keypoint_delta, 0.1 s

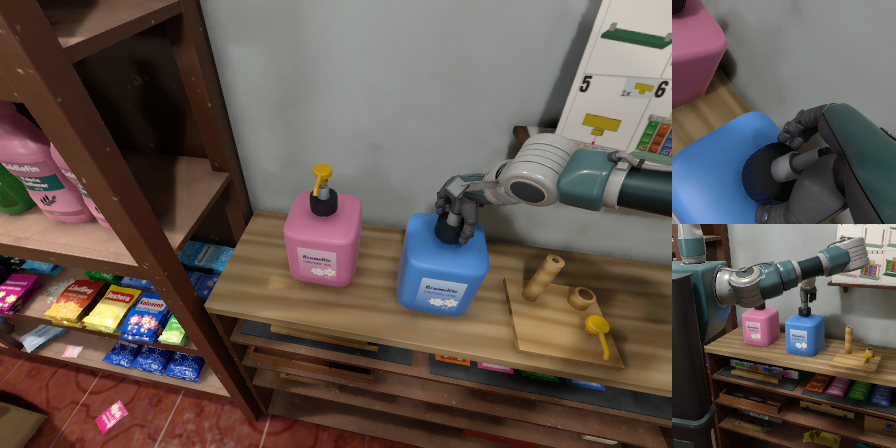R 225 442 444, 0 100 1, -21 -1 98, 66, tips 15 6 125, 23 87 125, 6 87 125, -10 40 66, -21 39 59. Base. Camera 650, 0 71 71, 100 0 0

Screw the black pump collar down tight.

R500501500497499507503499494t500504500i500496500m500495500l500500500 B500500500
